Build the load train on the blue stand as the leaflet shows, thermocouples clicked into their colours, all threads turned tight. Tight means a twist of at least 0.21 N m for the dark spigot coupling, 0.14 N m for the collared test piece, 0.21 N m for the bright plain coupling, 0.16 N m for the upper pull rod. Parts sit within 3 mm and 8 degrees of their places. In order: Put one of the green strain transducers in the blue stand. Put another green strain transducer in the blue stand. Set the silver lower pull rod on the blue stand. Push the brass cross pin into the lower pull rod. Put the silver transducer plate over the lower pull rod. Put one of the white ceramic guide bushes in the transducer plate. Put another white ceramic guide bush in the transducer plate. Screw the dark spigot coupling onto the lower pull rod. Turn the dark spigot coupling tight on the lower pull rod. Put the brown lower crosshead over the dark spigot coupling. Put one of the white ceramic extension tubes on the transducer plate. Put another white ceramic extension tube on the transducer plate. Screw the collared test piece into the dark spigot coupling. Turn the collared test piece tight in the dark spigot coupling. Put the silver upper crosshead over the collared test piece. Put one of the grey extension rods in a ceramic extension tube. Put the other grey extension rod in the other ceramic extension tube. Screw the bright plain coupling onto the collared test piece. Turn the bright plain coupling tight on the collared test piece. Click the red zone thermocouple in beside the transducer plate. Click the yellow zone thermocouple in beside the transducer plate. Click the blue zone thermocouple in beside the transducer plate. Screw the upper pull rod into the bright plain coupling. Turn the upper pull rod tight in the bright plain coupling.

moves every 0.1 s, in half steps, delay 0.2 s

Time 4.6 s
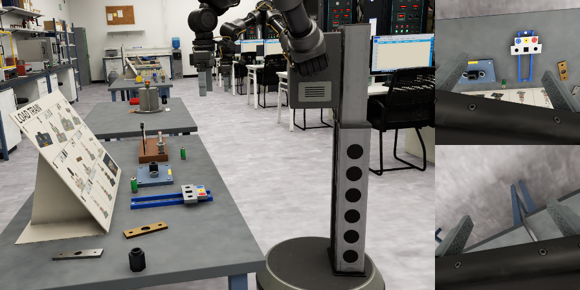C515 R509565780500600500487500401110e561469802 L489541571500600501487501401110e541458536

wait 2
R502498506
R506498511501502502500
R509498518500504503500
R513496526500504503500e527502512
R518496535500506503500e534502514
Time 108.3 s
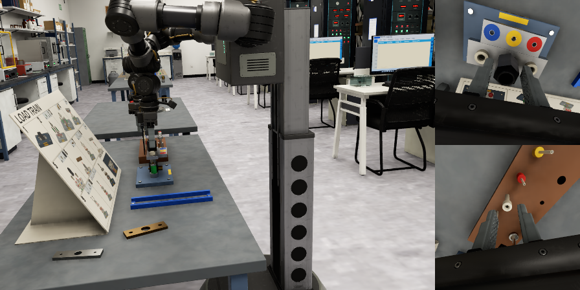C515 R412595692500600500557500582030e431494740 L437590607499600501518501402041e434479561

L500500500503376500500
L503500500502376499500
L500500500502376499500
L500502500501376502500
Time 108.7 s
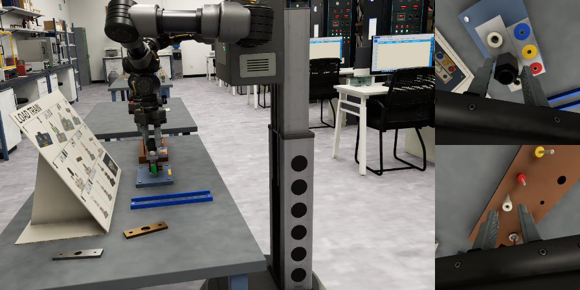C515 R412595692500600500557500582030e431494740 L437591607499600501592501460041e433484557

L500500500501376502500
L502500499502376499500e500520490
L500500500502376499500
L500500500503376500500
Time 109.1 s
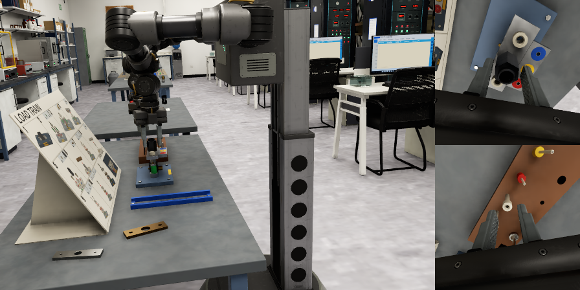C515 R412595692500600500557500582030e431494740 L437591607499600500589501546041e433490554

L500500500501374502500
L502500499502374499500e501518494
L500500500502376499500e500500503
L500500500503378500500e500500503
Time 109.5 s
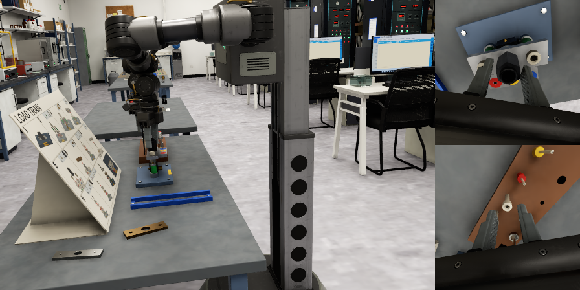C515 R412595692500600500557500582030e431493739 L437590607499600500519500598041e433495552

L501500502501378502500e500498503
L502502499502376499500e500498503
L500498500502376499500
L500498500502374499500e500500500
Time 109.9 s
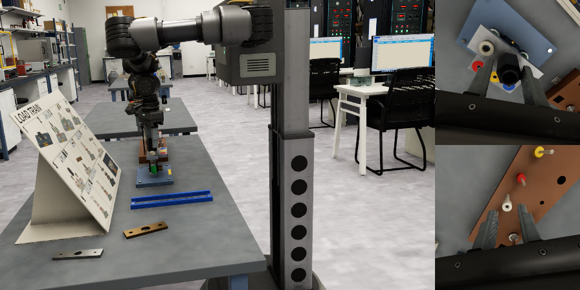C515 R412595692500600500557500582030e431494740 L437591607499600501445499583041e433496552

L502500499503374500500e500498503
L500500500503378500500
L500500500502392499500e500504500
L500500500502412499500e499490506
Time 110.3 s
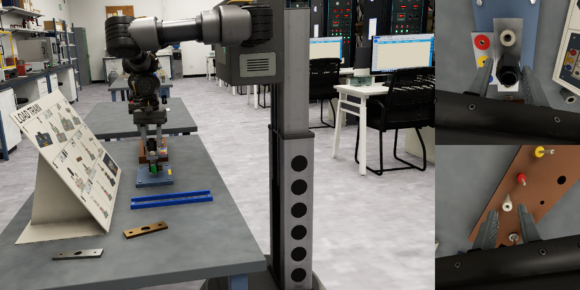C515 R412595692500600500557500582030e431494740 L437590607499600501400499498041e433495552

L500498500500446500500
L502500499500476500460
L502502499500494500460
L500500500500500500460
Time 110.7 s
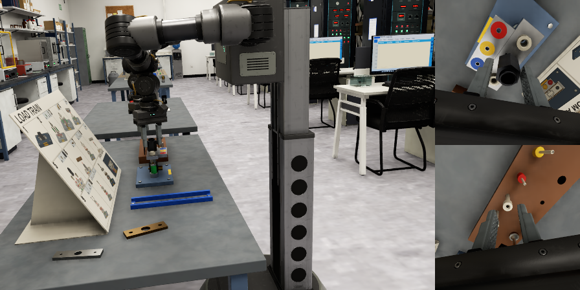C515 R412595692500600500557500582030e431493739 L437590607499600500414499449041e433495552

L500500500
L500500500500500500470
hold
L500500500500508500500
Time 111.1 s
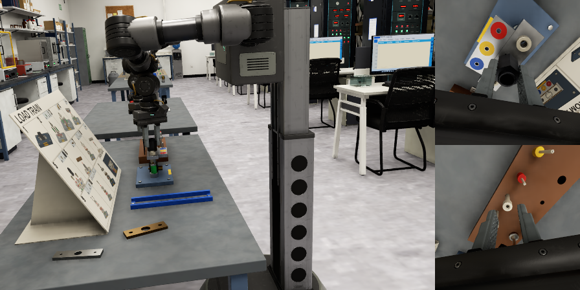C515 R412595692500600500557500582030e431493739 L437591607499600500415499447030e433495552

L500500500500550500500
L500500500498594501500e499476511
L501500502498618501500
L501500502497624500500
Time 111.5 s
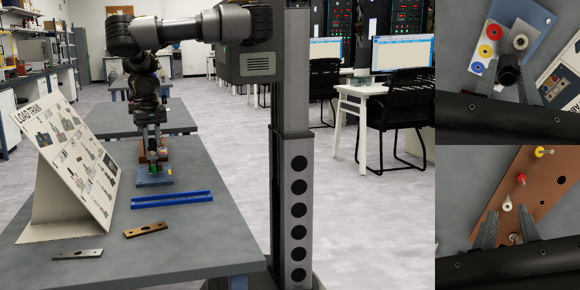C515 R412595692500600500557500582030e431493739 L437591607499600500405499467029e433495552

L503500500497624500500e499472511
L503500500497626500500
L503500500497626500500
L503500500499624498500e501472514
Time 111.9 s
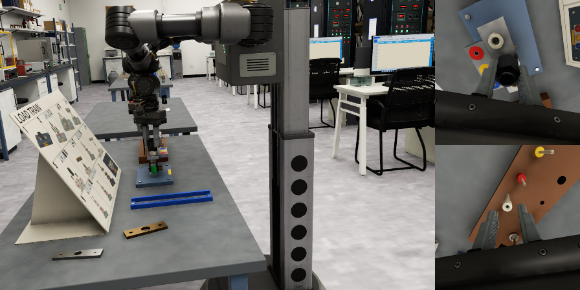C515 R412595692500600500557500582030e431494740 L437591607498600500415498552029e433489555

L504500499499624498500
L504500499497626500500
L504500499497624500500
L504500499497626500500e501496504
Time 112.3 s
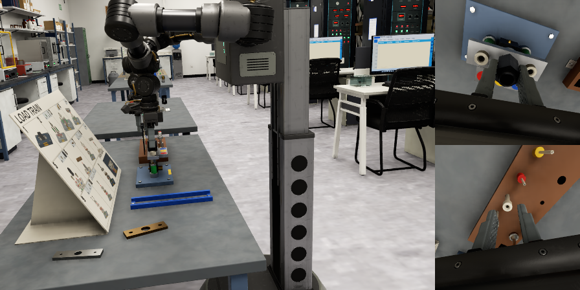C515 R412595692500600500557500582030e431493740 L436591607498600501476499597029e433483558

L503500497497624500500
L503500497497624500500e499506496
L503500497497626500500
L503500497496624498500e499506496
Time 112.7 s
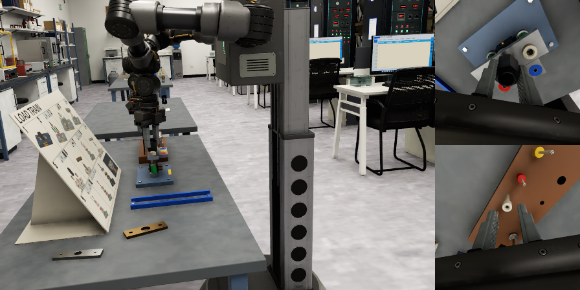C515 R412595692500600500557500582030e431494740 L437591607498600501561501579029e433481560

L502500496496626498500
L502500496496626498500e500502500
L502498496497626500500e500502497
L500498497497624500500
